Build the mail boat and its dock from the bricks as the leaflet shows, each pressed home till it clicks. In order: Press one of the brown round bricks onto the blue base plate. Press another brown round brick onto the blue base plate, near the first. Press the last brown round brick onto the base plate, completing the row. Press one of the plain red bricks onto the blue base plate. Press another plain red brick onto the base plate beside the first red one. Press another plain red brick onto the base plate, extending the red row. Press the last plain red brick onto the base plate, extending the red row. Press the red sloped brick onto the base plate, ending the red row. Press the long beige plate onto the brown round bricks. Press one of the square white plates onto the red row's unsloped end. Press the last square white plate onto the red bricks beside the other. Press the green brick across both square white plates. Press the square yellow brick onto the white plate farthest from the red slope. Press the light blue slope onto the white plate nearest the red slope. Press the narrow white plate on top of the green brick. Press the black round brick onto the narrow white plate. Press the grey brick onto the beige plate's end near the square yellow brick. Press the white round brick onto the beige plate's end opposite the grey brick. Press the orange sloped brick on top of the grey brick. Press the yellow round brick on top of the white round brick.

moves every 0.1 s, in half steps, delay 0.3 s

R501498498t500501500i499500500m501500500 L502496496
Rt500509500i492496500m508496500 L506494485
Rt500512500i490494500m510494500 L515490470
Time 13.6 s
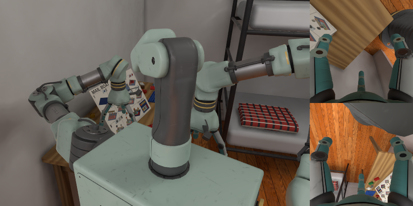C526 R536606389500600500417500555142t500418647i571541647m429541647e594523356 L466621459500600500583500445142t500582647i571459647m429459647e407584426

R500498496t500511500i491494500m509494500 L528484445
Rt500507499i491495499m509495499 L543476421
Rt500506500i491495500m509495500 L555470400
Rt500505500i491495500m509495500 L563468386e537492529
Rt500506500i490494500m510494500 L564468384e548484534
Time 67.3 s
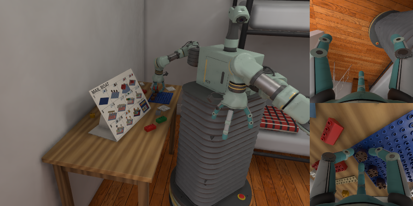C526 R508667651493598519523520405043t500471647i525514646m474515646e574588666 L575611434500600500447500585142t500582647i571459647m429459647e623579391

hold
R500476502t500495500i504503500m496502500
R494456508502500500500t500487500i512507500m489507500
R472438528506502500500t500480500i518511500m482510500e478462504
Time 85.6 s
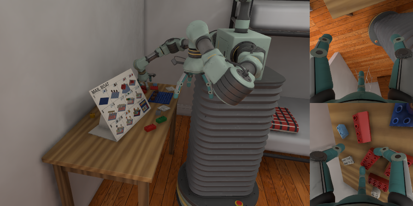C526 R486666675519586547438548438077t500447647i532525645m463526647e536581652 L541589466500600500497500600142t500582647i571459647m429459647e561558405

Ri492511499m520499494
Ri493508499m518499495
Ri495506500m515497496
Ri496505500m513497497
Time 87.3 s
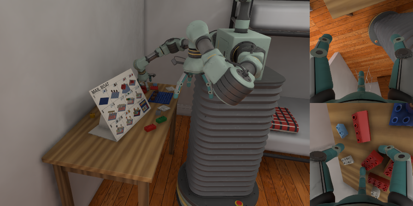C526 R486666675519586547438547438088t500446647i543530647m460528647e537581652 L541589466500600500497500600142t500582647i571459647m429459647e561558405

hold
hold
Ri500501500
hold
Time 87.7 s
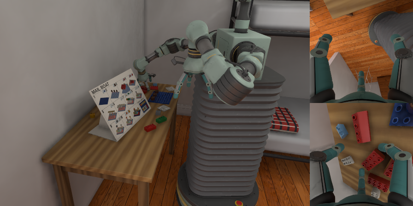C526 R486666675519586547438548438092t500446647i547527646m454528647e537581652 L541589466500600500497500600142t500582647i571459647m429459647e561558405

hold
Ri499500501
hold
hold
R502498499i499500500
Ri499501500
hold
R503496498i499501500
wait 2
R503486501489500505500
R504474502477500509500i501500500
R503462505467500515500
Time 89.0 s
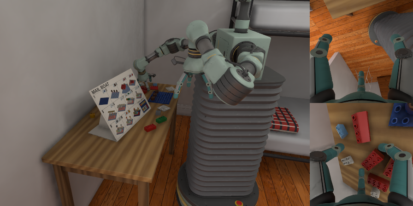C526 R486666674519586547438548438092t500446647i546527647m453528647e536581652 L541589466500600500497500600142t500582647i571459647m429459647e561558405

R505458504463500516500
R505458504461500517500
R502458503461500517500
R502458503463500516500
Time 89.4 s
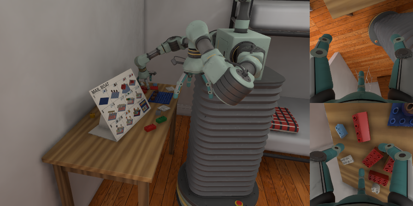C526 R486663674515592537436537433092t500446647i547527647m453528647e540578657 L541589466500600500497500600142t500582647i571459647m429459647e561558405

R502458503463500516500
R504460502464500515500
R504466502469500514500
R504476502
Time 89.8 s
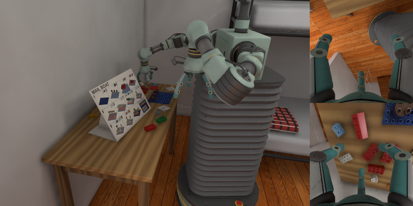C526 R486657675507598517434517427092t500446647i547527647m453528647e548574664 L541589466500600500497500600142t500582647i571459647m429459647e561558405

R503486501489500505500
hold
hold
hold
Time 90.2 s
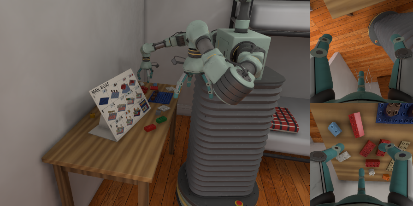C526 R486653675500600502433501426092t500446647i547527647m453528647e553572669 L541589466500600500497500600142t500582647i571459647m429459647e561558405

R502496499
R502504499502502499500t500502500i497498500m502498500
R499516498505504497500t500506500i493496500m507496500
R498526497506504494500t500502500i498499500m502499500
R497528495506504494500t500499500i502501500m499501500
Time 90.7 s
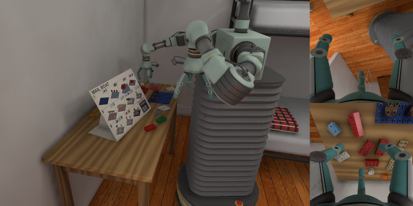C526 R486652675500600500433500426092t500446647i547527647m453528647e554572669 L541589466500600500497500600142t500582647i571459647m429459647e561558405

R497522495
hold
Rt500499500
hold
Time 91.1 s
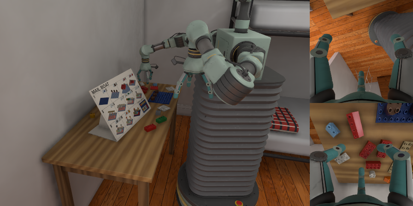C526 R485656674503600503431504427087t500448647i545526647m456526647e551574667 L541589466500600500497500600142t500582647i571459647m429459647e561558405

hold
R503516501502500499500
R501534502
R500548500
R500550500
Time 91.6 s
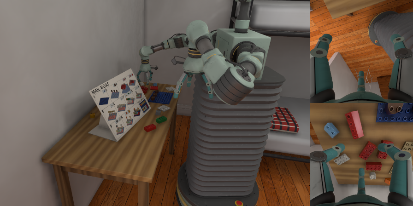C526 R485658674503600503431505428089t500447647i546526647m455527647e550575666 L541589466500600500497500600142t500582647i571459647m429459647e561558405

R502544499
R504534500
R503520498
hold
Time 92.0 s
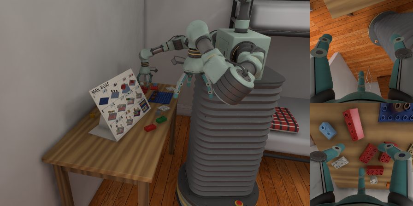C526 R485664674504600504431505428089t500447647i546526647m455527647e548579664 L541589466500600500497500600142t500582647i571459647m429459647e561558405

hold
Rt500504500i497498500m503498500
Rt500512500i490494500m510494500
Rt500512500i490494500
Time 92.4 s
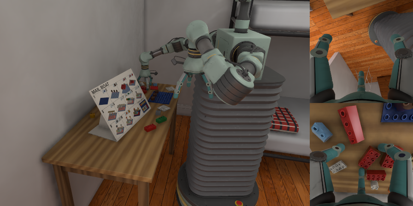C526 R485669674504600504431505428089t500447647i546526647m455527647e547582662 L541589466500600500497500600142t500582647i571459647m429459647e561558405

Rt500511500i490494500m510494500
Rt500504499i493497498m506496498
Rt500510497i483491495m517491495
Rt500517494i473486490m528486490
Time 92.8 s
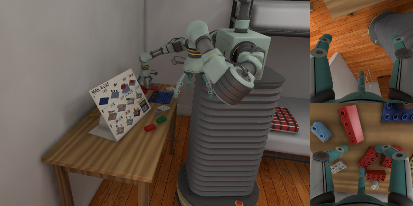C526 R485669674504600504431505428072t500457647i539522647m462522647e547582662 L541589466500600500497500600142t500582647i571459647m429459647e561558405

Rt500517495i471486490m529486490
Rt500507498i474492492m526491492
Rt500486505i495507502m505507501
Ri494509502m506510501
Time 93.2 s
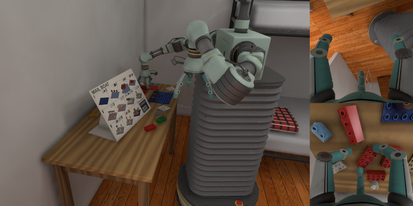C526 R485669674504600504431505428057t500470643i537515645m463515646e547582662 L541589466500600500497500600142t500582647i571459647m429459647e561558405

Ri493509501m507510501
Rt500497501i492504500
Ri490503499m509502499
Ri489501499m511500499
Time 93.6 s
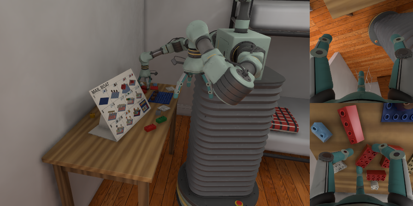C526 R485669674504600504431505428062t500466646i538517647m462517647e547582662 L541589466500600500497500600142t500582647i571459647m429459647e561558405

Ri488500498m512499498
Ri488499498m513497498
R502486499i487498498m514496498
R502468499i486498497m515496497
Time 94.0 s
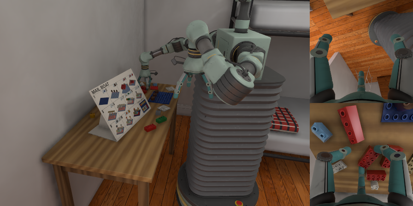C526 R485669674504600504431505428067t500463647i537522648m462523648e547582662 L541589466500600500497500600142t500582647i571459647m429459647e561558405

R508444490500498500500i485497497m516495497
R519426474500494500500i484496497m517495497e526452531
R539428446500484500500i483496496m518495496e539448542
R560444414500476500500i482496496m519495496
R578466387500468500500i481495496m519495496
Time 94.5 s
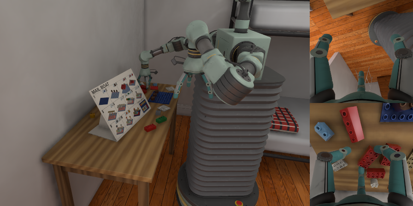C526 R485666674504600504431505428066t500463647i537522648m462521648e548580664 L541589466500600500497500600142t500582647i571459647m429459647e561558405

R587484370500466500500i481495496m520495495
R590494363500464500500i480495495m521496495
R592500362500464500500i479495495m522496495
R590502368499464498500i478495494m523496494
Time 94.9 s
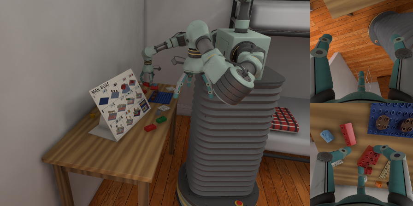C526 R492656664503600505439506421065t500463647i537520647m463519647e556572671 L541589466500600500497500600142t500582647i571459647m429459647e561558405

R584504376499466498500i477496494
R575506389499470498500i476496494m524496494
R566512401500474500500i475496494m525496494
R555520417500478500500i474496493m526496493
